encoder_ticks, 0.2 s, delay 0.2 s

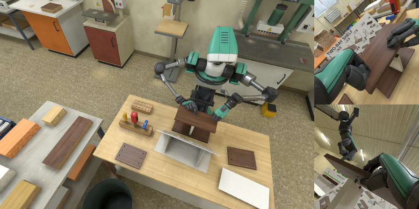R joints 98 60 -113 118 -87 -53 151, 549 -53 197, 76 63 -15, 3 20 98, 9, tips 15 27 125, 23 52 124, 5 51 123, -10 45 58, -22 42 51. L joints 111 52 -83 109 -96 57 -150, 558 74 215, 7 -18 -98, -83 54 -16, 0, tips 21 -44 80, 17 -46 124, 6 -43 74, -10 -41 66, -22 -39 60. Torso joints 175. Base. Camera 1307 -121 1209, -57 -19 -80, -34 94 3
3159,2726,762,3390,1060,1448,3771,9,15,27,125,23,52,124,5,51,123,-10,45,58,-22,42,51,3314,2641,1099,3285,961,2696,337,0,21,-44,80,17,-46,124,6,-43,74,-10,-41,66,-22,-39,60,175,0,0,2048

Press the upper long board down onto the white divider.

3167,2725,743,3387,1052,1432,3777,0,19,86,88,18,32,113,5,42,118,-10,44,57,-21,41,52,3307,2646,1092,3293,951,2686,342,0,21,-44,80,17,-48,124,6,-43,74,-10,-41,66,-23,-39,61,176,0,0,2048
